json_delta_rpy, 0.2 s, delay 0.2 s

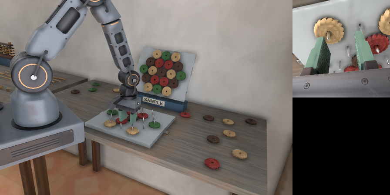R 403 -50 77, 0 0 -100, -39 92 0, 42. Base. Camera -99 -742 524, 61 70 -37, 77 -64 6

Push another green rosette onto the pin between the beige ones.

{"arm": {"position": {"x": -13.0, "y": 43.6, "z": 0.9}, "grip": 0.73}}
